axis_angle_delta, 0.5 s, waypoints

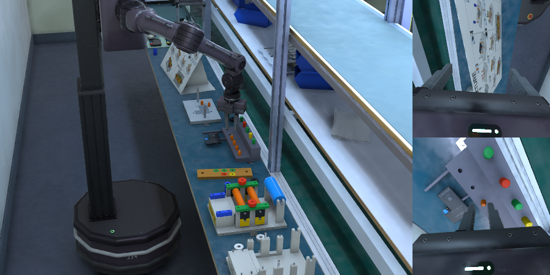R 436 -334 76, 0 0 -100, 87 -50 0, 24. L 391 346 317, 0 0 -100, -100 9 0, 110. Base. Camera -97 -2500 1238, 17 86 -48, 98 -19 0

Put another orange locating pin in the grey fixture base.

right position: 0.1 -0.9 -1.3; rotation: -1.00 -0.03 0.05 0.2
left position: 0.1 0.1 -0.1; rotation: -0.78 0.61 0.15 0.1
base: 0.0 0.0 0.0
